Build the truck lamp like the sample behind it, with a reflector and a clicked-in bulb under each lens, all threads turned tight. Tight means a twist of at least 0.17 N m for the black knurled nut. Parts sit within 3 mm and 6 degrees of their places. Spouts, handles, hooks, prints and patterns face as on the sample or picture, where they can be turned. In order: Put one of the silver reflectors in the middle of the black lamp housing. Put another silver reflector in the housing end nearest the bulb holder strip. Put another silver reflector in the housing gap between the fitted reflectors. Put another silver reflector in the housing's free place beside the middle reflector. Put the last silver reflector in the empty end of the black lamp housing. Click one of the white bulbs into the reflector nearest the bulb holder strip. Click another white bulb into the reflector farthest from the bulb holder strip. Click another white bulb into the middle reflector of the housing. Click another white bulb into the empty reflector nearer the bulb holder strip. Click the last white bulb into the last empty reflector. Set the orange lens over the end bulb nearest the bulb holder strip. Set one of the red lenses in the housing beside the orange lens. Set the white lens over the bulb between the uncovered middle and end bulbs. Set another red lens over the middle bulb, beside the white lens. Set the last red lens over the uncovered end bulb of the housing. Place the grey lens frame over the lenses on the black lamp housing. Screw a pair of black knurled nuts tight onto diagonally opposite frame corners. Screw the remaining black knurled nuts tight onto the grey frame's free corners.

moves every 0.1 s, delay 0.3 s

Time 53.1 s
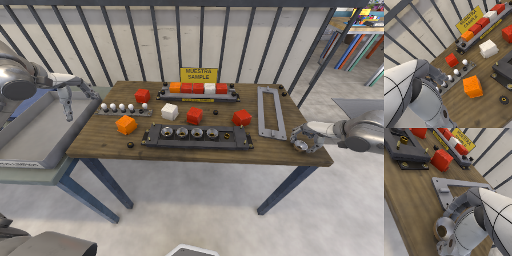C546 R617631352500600500455500589047t513518634i526581636m507582635r489544571e652545253 L405584361500600500481500402104t509510633i525388635m507387635r489387631e358588280 E511546

Rt501514499i500495499m500497499r500500497
R500498499t501512499r500500497
R499492499t501512499i499493499m500494499r500500497
R498485499t500511498r500500497
R494475500t501511498r500500497e499487500
R488468501t501511498r500500497e498484502
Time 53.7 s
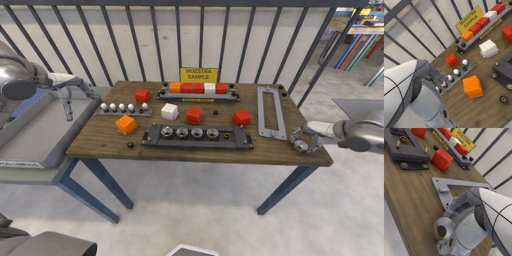C546 R617631352500600500455500589045t513520634i526581635m507581635r489544568e652545253 L405584361500600500481500402104t509510633i525388635m507387635r489387631e358588280 E511546

R473470504t501512498r500501497
R459478505t501512498r500501497
R450489507t501512498r500501497
R448495508t500512498
R446499508t500512498r500501498
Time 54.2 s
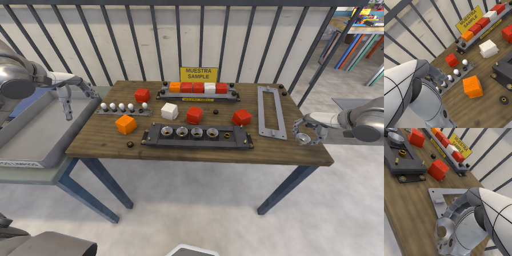C546 R609618354500600500455500589045t513519634i525580635m507581635r489544563e651539255 L405583361500600500481500402104t509510633i525388635m507387635r489387631e358587280 E511546

R446499507t500512498r499502499
R446498507t500512498
R447498508t500512498e483514536
R447499508t500512498e480513536
R447499507t500512498e478515536
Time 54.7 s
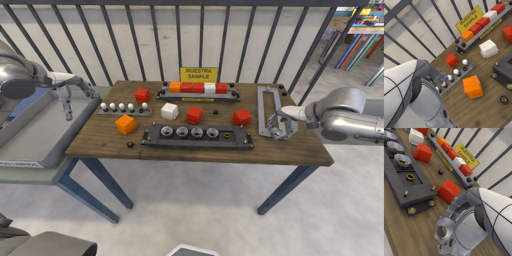C546 R582616358501600500455501589045t513519634i525580635m507581635r489547560e646547269 L405584360500600500481500402104t509510633i525388635m507387635r489387631e358587280 E511546

R447499507t500512498e475514537
R449500507t500512498
R454502506t500512498
R462505505501500501500t500512498
R475510503t500512498
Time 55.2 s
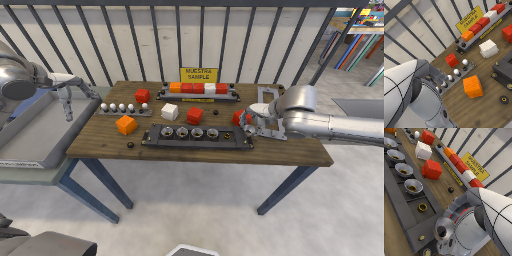C546 R554615363501600500455501589045t513519634i525580635m507581635r488547560e634553288 L405583360500600500481500402104t509510633i525388635m507387635r489387631e358587280 E511546

R488512501t500512498
R496508499t500512498
Rt500512498
Rt500512498
Rt500512498
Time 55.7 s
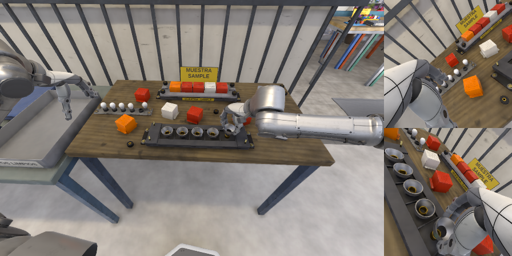C546 R540619366500600500455500589045t513519634i525580635m507581635r488547560e627560296 L406583360500600500481500402104t509510633i525388635m507387635r489387631e358587280 E511546

Rt500512498
Rt500512498
R502499499t500512498
Rt500512498
R502499499t500512498
Rt500512498
Rt500512498
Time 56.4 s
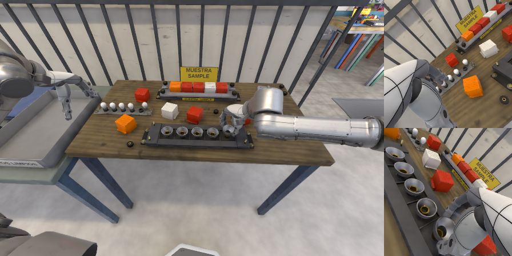C546 R540620366500600500455500589045t513519634i525580635m507581635r488547560e627560296 L405583360500600500481500402104t509510633i525388635m507387635r489387631e358587280 E511546

Rt500512498
R500501499500500499500t500512498
R500504499t500512498
R500506499500500499500t500512498
R501507499t500512498
R501507499t500512498
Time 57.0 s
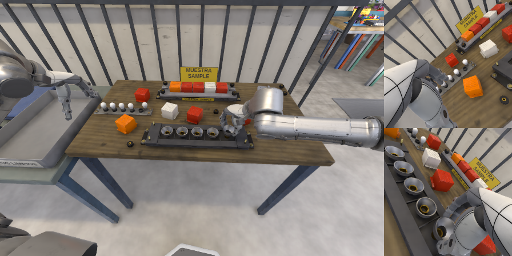C546 R540621366501600500455500589045t513519634i525580635m507581635r488547560e627560296 L405583360500600500481500402104t509510633i525388635m507387635r489387631e358587280 E511546

R501509498t500512498
R500508498t500512498
Rt500512498
Rt500512498
Rt499512498
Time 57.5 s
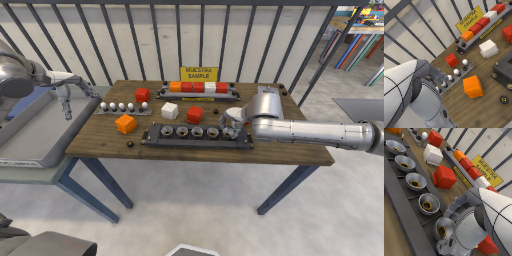C546 R540625366501600500455501589045t513519634i525580635m507581635r488547560e626563296 L406583360500600500481500402104t509510633i525388635m507387635r489387631e358587280 E511546

Rt499512498
Rt499512498
Rt499512498 Lr500509501
Rt499512498 Lr499540495
Rt499512498 Li501500500r500566467
Rt499512498 Lr500555446
Rt499512498 Lr502526452
Rt499512498 Lr501505475
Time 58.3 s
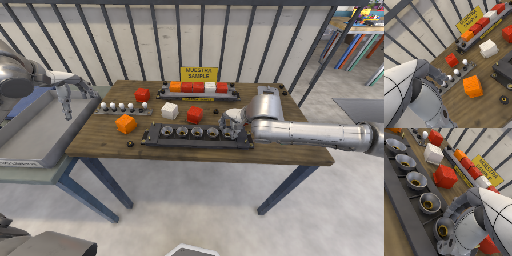C546 R540625366501600500455501589045t513519634i525580635m507581635r488547560e626564296 L406583360500600500481500402104t509510633i525388635m507387635r487431623e358587280 E511546

Rt499512498 Lr501500491
Rt499512498 Lr500500495
R501500499t500506499i500497499m500497499 L500501502500501500500t501495501i500504501m500503500
Rt500501500i500499500m500499500 L497504509500502500500t501491501i500508501m500507500
Rt500499500i500501500m500501500 L493509518500503500500t502489500i500510500m500510500
